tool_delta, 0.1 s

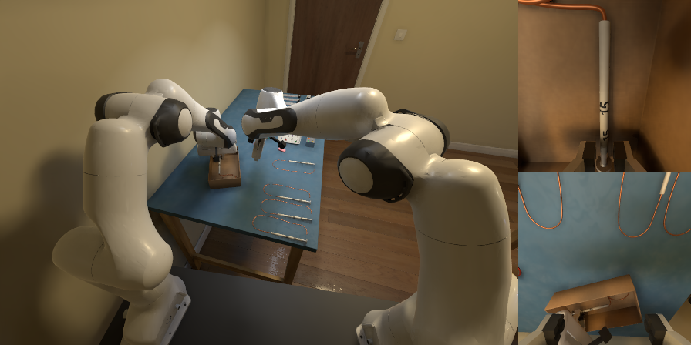R -3 547 707, -17 98 3, -18 0 -98, 80. L -219 690 835, 0 100 2, -99 0 -13, 17. Camera 1519, 0 69 72, 100 0 0

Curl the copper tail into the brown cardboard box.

R500500500 L500500488
